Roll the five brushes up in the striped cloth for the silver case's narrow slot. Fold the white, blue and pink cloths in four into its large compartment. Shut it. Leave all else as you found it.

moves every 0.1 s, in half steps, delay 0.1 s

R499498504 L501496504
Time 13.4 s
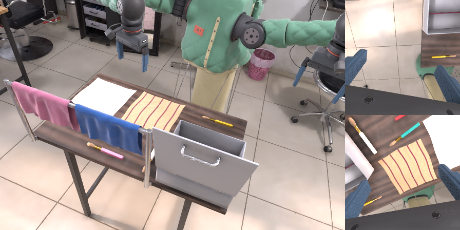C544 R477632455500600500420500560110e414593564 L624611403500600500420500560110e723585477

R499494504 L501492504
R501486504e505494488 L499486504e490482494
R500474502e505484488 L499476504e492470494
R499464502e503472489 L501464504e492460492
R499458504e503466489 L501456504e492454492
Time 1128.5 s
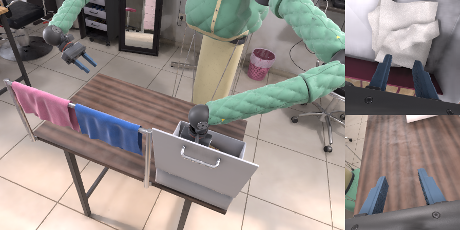C544 R425672500579553470464499407049e399624641 L541701403500600500407500536031e656594424

L491528488500508500497
L493530489500508500500
L496532491500508500500
L499534494e468516496
L500532498500504500500e470518497
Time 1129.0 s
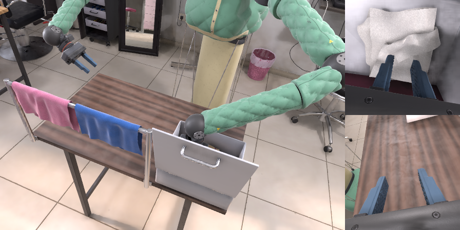C544 R425672500579553470464500407049e399624641 L539710400500600500409500542028e651598423

L500530500e473524499
L502530501e477522500
R502498501 L502522501
L502514501
L500506502
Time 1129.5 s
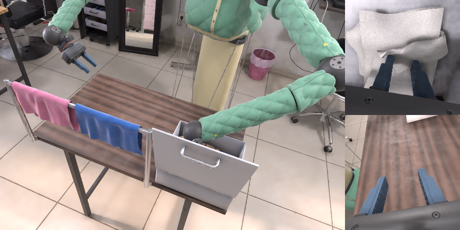C544 R425672500579553470464500407049e399624641 L539718400500600500410500543028e648601423

hold
hold
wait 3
L504498499
hold
hold
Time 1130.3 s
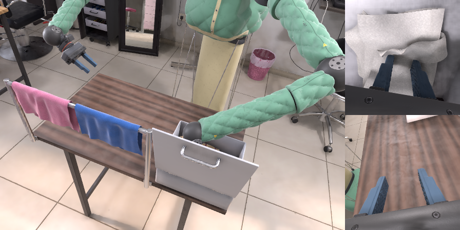C544 R425672500579553470464500407049e399624641 L539718400500600500410500543028e648602423

hold
L502500501
L502502501
hold
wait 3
L500500502500500502497
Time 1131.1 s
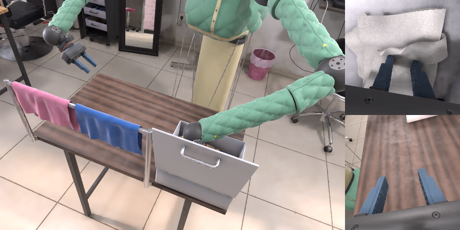C544 R425672500579553470464499407049e399624641 L539719400500600500410500543028e648602423

hold
L502498501500500500497
hold
L502498501500500500497
hold
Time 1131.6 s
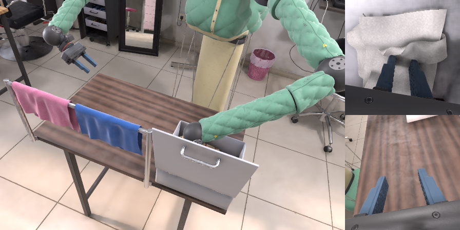C544 R425672500579553470464500407049e399624641 L539719400500600500410500543020e648602423

L502498501500500500497
hold
L500498500500500500497
hold
L502498501500500500497
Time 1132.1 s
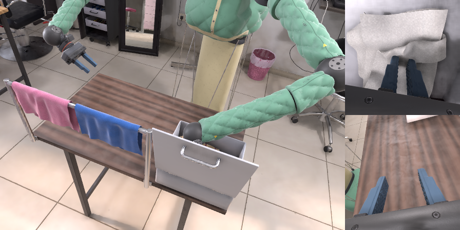C544 R425672500579553470464499407049e399624641 L539719400500600500410500543014e648602423

L502498501
L502498501498500500497
hold
L502498501500500500497
hold
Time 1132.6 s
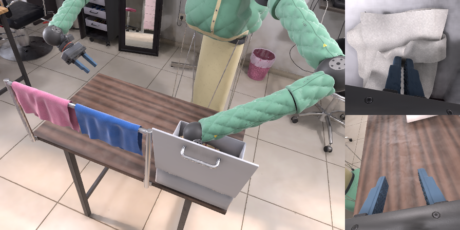C544 R425672500579553470464499407049e399624641 L539719400500600500410500543000e648602423

hold
hold
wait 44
L500478500
L498460499
L500466498
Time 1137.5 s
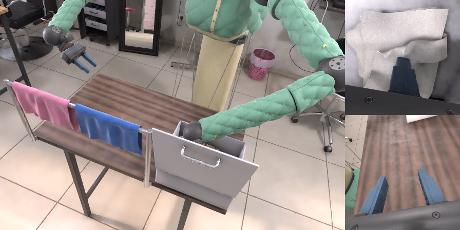C544 R425672500579553470464500407049e399624641 L539718400500600500410500543000e648602423

hold
L502496501
hold
L500498500500500500533
L500500500
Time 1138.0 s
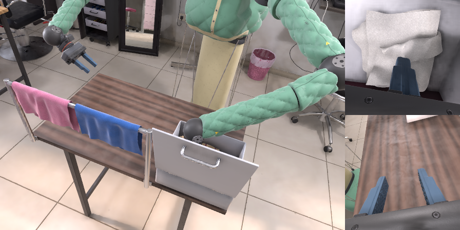C544 R425672500579553470464500407049e399624641 L538714399500600500410500543000e649600423

L500504500
L500508500
L500512500
L502516501e477512498
L502520501e477512498
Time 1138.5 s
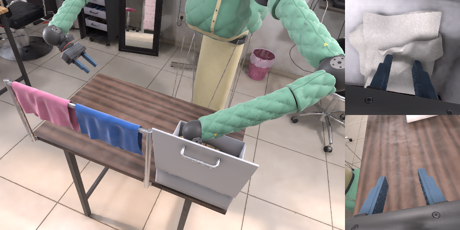C544 R425672500579553470464499407049e399624641 L538716399500600500410500543033e648601423

L500518500
L500512502
L502506501
hold
hold
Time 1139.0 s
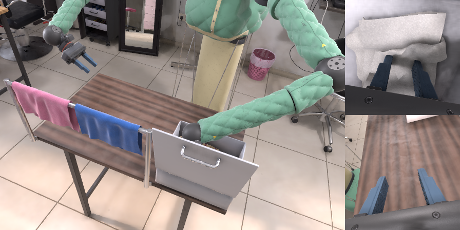C544 R425672500579553470464499407049e399624641 L538719399500600500410500543033e647602423

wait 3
L503504503500500500497
hold
hold
L502504501500500500497
L504504501500500500497
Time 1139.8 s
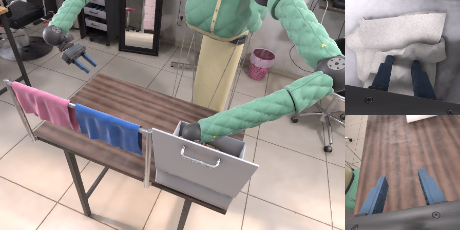C544 R425672500579553470464500407049e399624641 L538719399500600499410500543030e647603423

L504504501502500500497
L502502501502500500497
L503504503500500500497
L503504503500500500497
L504502501500500500497
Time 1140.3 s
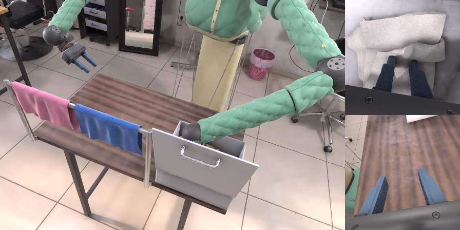C544 R425672500579553470464499407049e399624641 L538719399500600500410500543024e647603423

L504502501500500500497
L502502501500500500497
L502504501500500500497
L502502501500500500497
L504502501500500500497
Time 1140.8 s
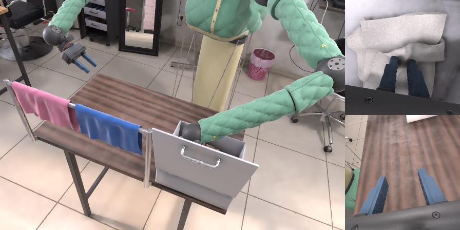C544 R425672500579553470464499407049e399624641 L538719399500600500410500543017e647603423

L502504501500500500497
hold
L502502501502500500497
hold
L502502501500500500497
